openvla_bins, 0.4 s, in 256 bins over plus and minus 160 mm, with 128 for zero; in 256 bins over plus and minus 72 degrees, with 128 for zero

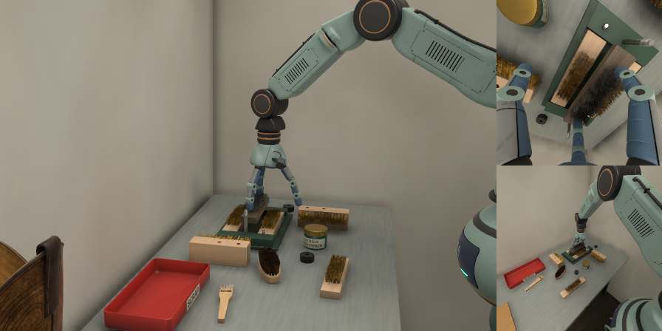R 49 86 1481, -2 97 23, -98 -7 21, 130, tips 0 -82 147, 60 32 151, -62 33 150. Base. Camera 529, 1 -97 -24

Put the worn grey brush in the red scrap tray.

128 90 117 128 128 128 208 128 128 128 128 128 128 128 128 128 128 128 128
